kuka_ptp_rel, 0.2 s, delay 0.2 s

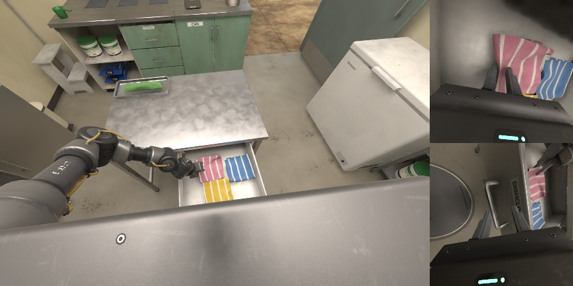R joints -27 25 -82 110 63 -21 -79, 120 -79 781, 65 28 -71, 73 3 68, 44. L joints 58 14 -124 88 -18 -34 -29, 416 41 724, 26 -32 -91, 3 -94 34, 20. Torso joints 856. Base. Head -7 60. Camera 116 -8 1535, 49 -6 -87, -12 -99 0

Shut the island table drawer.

L: PTP_REL {A1 0.56, A2 0.75, A3 0.12, A4 1.68, A5 -0.45, A6 -0.71, A7 0.31}
